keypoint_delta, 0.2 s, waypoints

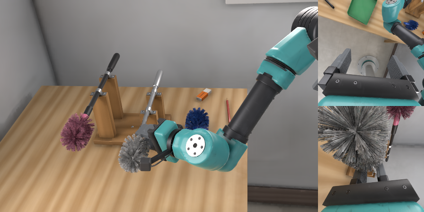R -99 655 781, -75 23 62, -25 -97 5, 25. L 259 431 559, -44 90 9, 6 -7 100, 94. Camera 1575, -6 59 81, 100 10 0

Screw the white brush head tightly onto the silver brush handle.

R488470503531546495510555499 L500500500
